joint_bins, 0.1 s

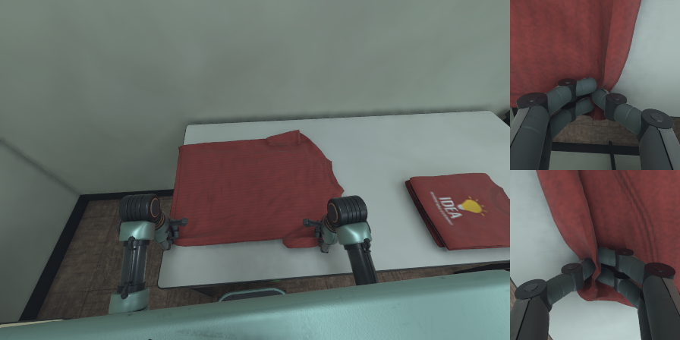R joints -19 4 125 4 -105 17, 305 -249 17, 0 0 -100, 97 -24 0, 0, tips 0 -8 143, 12 8 144, -12 7 144. L joints -9 4 116 4 -107 2, 361 253 15, 0 0 -100, -100 0 0, 0, tips 0 6 142, 12 -7 144, -12 -8 144. Torso joints 718. Base. Head -6 54. Camera 122 -7 710, 58 -6 -81, -10 -100 0

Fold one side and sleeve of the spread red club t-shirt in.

129 128 127 128 128 128 0 128 128 128 128 128 128 128 128 128 129 128 127 128 128 128 0 128 127 127 128 129 127 128 129 127 128 128 128 128 128 128
